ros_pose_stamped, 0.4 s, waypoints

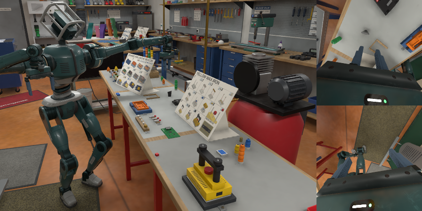R 357 -333 232, 0 0 -100, 0 -100 0, 110. L 511 529 223, -2 1 -100, -9 -100 0, 34. Base. Camera 1651 -883 622, -61 70 -36, 76 65 -1
right_pose: {position: {x: 0.3574, y: -0.3329, z: 0.2321}, orientation: {x: -1.000, y: 0.000, z: 0.000, w: 0.001}}
right_gripper: {position: 0.1100}
left_pose: {position: {x: 0.5113, y: 0.5285, z: 0.2231}, orientation: {x: -0.999, y: 0.044, z: 0.008, w: 0.002}}
left_gripper: {position: 0.0343}
base: {forward: 0.0000, left: 0.0000, turn_left: 0.000}

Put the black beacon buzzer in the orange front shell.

right_pose: {position: {x: 0.3574, y: -0.3329, z: 0.2318}, orientation: {x: -1.000, y: 0.000, z: 0.000, w: 0.001}}
left_pose: {position: {x: 0.5115, y: 0.5285, z: 0.2229}, orientation: {x: -0.999, y: 0.044, z: 0.008, w: 0.002}}
base: {forward: 0.0053, left: 0.0040, turn_left: 0.230}
